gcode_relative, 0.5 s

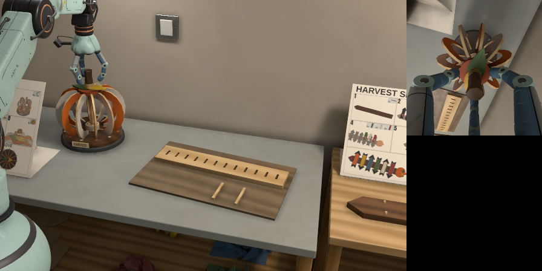R 660 66 235, 1 0 -100, 97 -26 1, 63, tips 0 -39 146, 35 20 147, -34 20 146. Base. Camera -774 -700 831, 86 22 -45, 26 -97 3

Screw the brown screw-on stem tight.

G91 G1 X-9.9 Y7.0 Z0.3 A0.0 B0.0 C-9.2 S91.8
M100 (thumb) 0.0 -14.6 0.2
M100 (index) 11.7 6.9 0.2
M100 (middle) -13.5 7.6 -0.2
